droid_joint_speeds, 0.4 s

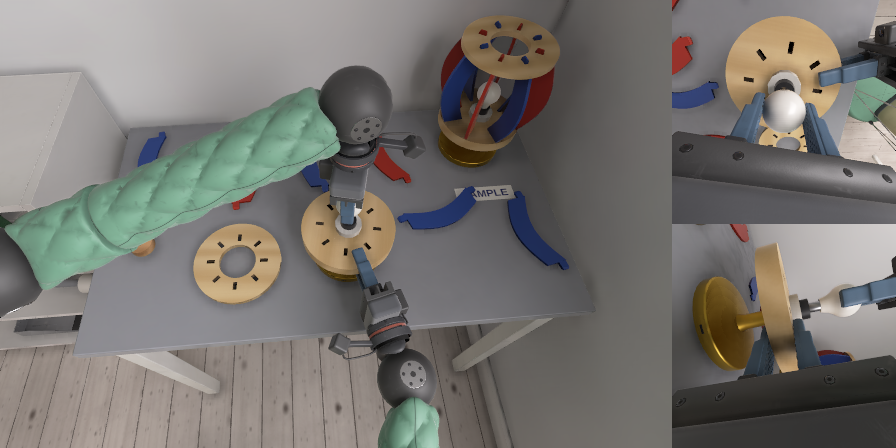R joints 1 7 -30 91 100 -22 -4, 685 117 88, 62 79 0, 0 0 100, 22. L joints 29 26 -37 101 39 -108 154, 727 165 172, -1 0 -100, -91 -41 1, 44. Torso joints 886. Base. Camera 425 -6 697, 42 28 -86, 55 -84 0

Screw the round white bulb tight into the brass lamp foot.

[0.00, 0.00, 0.00, 0.00, 0.00, 0.00, 0.00, 1.00, -0.01, 0.00, -0.01, -0.02, -0.01, 0.03, -0.01, 0.64, 0.000, 0.000, 0.000, 0.000]
